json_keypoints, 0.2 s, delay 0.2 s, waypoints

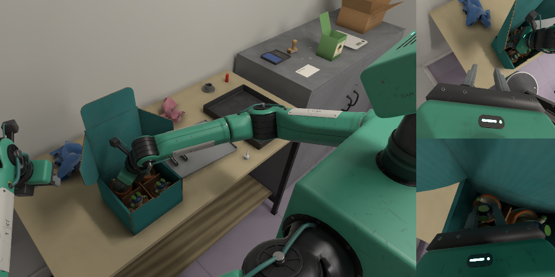R 689 209 90, 43 27 -86, 51 -86 -1, 32. L 626 415 311, 35 -33 -88, -63 -78 4, 40. Base. Camera 31 467 906, 52 -52 -68, -68 -74 4
{"right": {"points": [637.0, 176.1, 193.4, 675.3, 231.1, 90.5, 702.0, 186.6, 89.8]}, "left": {"points": [583.9, 453.7, 416.5, 607.7, 391.2, 312.5, 645.1, 437.8, 310.2]}, "base": [0.0, 0.0, 0.000]}

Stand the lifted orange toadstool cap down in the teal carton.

{"right": {"points": [628.7, 170.1, 193.3, 667.4, 224.5, 90.5, 693.4, 181.1, 89.8]}, "left": {"points": [584.1, 454.8, 415.7, 607.0, 391.2, 312.2, 645.0, 437.3, 309.5]}, "base": [-0.1, 0.2, 0.001]}
